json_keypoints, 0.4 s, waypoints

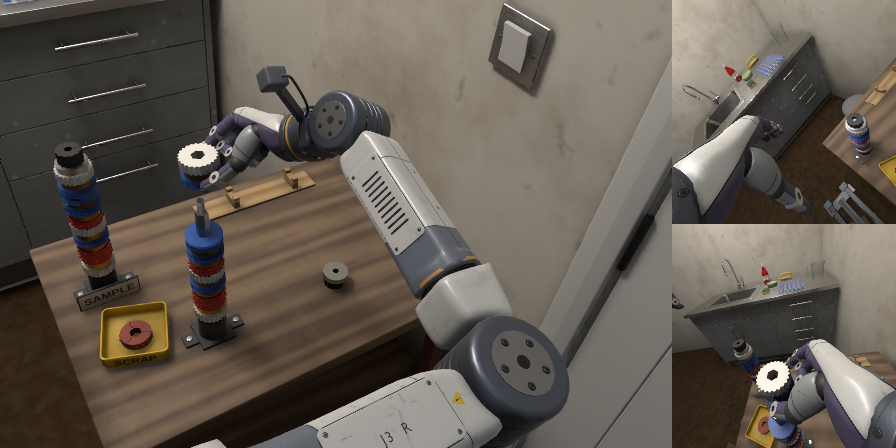R 583 -331 310, -2 75 -66, 100 3 0, 30, tips 15 15 124, 15 74 126, 7 45 63, -10 43 56, -22 42 51. L 625 -8 417, 0 0 -100, -100 0 0, 96, tips 15 12 123, 21 -106 124, 4 -106 125, -13 -107 122, -28 -104 102. Base. Camera -76 -297 828, 69 -23 -68, -25 -97 7
{"right": {"points": [585.6, -421.2, 389.3, 558.2, -331.9, 309.9, 608.3, -330.5, 309.9], "thumb": [15.3, 14.7, 124.3], "index": [15.0, 74.5, 125.6], "middle": [6.5, 45.1, 62.9], "ring": [-10.0, 42.9, 55.8], "little": [-21.8, 41.8, 50.8]}, "left": {"points": [625.1, -7.9, 537.3, 567.0, -8.0, 417.4, 683.0, -7.9, 417.3], "thumb": [15.1, 12.0, 123.1], "index": [21.1, -105.7, 124.2], "middle": [4.0, -106.2, 125.3], "ring": [-12.5, -106.9, 121.5], "little": [-28.1, -104.4, 102.2]}, "base": [0.0, 0.0, 0.000]}

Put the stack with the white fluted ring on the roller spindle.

{"right": {"points": [562.8, -415.9, 388.1, 536.9, -327.9, 308.8, 571.7, -324.5, 308.9], "thumb": [17.2, 32.7, 121.3], "index": [17.1, 56.7, 122.2], "middle": [6.6, 44.3, 63.4], "ring": [-10.3, 42.4, 55.9], "little": [-21.4, 41.8, 50.7]}, "left": {"points": [624.9, -7.7, 537.4, 566.9, -7.8, 417.5, 682.9, -7.7, 417.4]}, "base": [-0.1, -0.1, 0.000]}
